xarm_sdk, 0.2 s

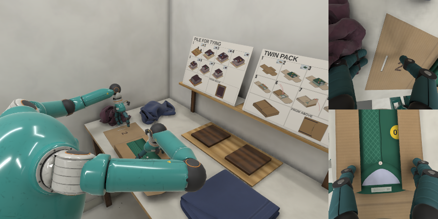R 472 -67 53, 15 45 -88, 97 -25 4, 126, tips 0 -73 146, 12 73 146, -12 73 147. L 589 313 26, 1 -22 -98, 2 -98 22, 74, tips 0 46 145, 12 -44 146, -12 -44 146. Base. Camera -79 -715 757, 63 62 -47, 70 -72 -1
right.set_servo_cartesian([472.0, -66.8, 53.3, 177.5, -28.1, 76.5])
right.set_gripper_position(850)
right.move_thumb(0.0, -73.2, 146.0)
right.move_index(11.5, 73.4, 146.1)
right.move_middle(-11.5, 73.3, 146.8)
left.set_servo_cartesian([588.9, 313.2, 26.2, 167.3, -0.4, 1.1])
left.set_gripper_position(495)
left.move_thumb(0.0, 46.4, 145.3)
left.move_index(11.5, -44.5, 146.5)
left.move_middle(-11.5, -43.9, 146.5)
base.move(0.0, 0.0, 0.0)

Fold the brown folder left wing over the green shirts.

right.set_servo_cartesian([472.2, -66.4, 51.8, 177.6, -28.1, 76.5])
right.set_gripper_position(848)
right.move_thumb(0.0, -72.2, 146.0)
right.move_index(11.5, 73.3, 146.1)
right.move_middle(-11.5, 70.8, 148.0)
left.set_servo_cartesian([589.6, 318.6, 26.2, 167.3, -0.5, 1.2])
left.set_gripper_position(511)
left.move_thumb(0.0, 46.8, 146.0)
left.move_index(11.5, -47.6, 146.6)
left.move_middle(-11.5, -45.1, 146.5)
